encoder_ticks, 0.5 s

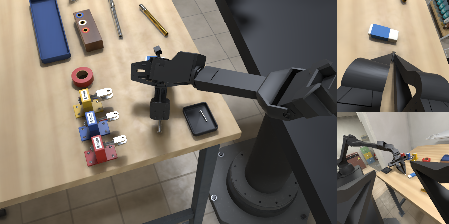R joints 39 -22 169 160 54 13, 257 -233 194, 56 83 -7, 83 -56 -3, 66. L joints 46 56 57 43 54 98, 416 -56 11, -17 -62 -77, -96 27 -1, 4. Camera 559 610 789, -13 -57 -81, -98 22 1
2497,1801,3968,3865,2667,2191,66,2569,2680,2692,2536,2660,3165,4

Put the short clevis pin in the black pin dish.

2497,1801,3968,3865,2667,2191,66,2569,2653,2699,2525,2675,3185,0
